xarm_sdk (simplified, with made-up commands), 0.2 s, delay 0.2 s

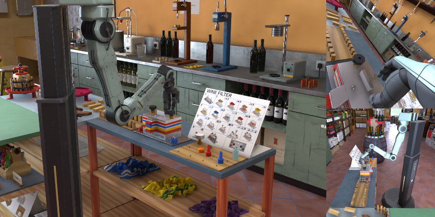R 389 398 158, 1 3 -100, 30 95 3, 58, tips 24 14 149, 31 91 150, 8 92 150, -13 48 79. Base. Camera 353 -1784 763, 0 96 -27, 100 0 -1
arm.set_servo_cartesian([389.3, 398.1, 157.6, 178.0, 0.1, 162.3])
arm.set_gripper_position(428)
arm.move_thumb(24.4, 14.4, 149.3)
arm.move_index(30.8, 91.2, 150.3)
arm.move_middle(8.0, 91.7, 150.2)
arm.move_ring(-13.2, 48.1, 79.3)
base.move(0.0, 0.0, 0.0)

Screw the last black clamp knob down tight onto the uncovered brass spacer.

arm.set_servo_cartesian([420.9, 409.2, 156.9, 178.1, 0.0, 163.7])
arm.set_gripper_position(345)
arm.move_thumb(18.7, 25.8, 148.0)
arm.move_index(30.8, 90.6, 150.3)
arm.move_middle(8.0, 91.9, 150.2)
arm.move_ring(-13.3, 48.8, 79.0)
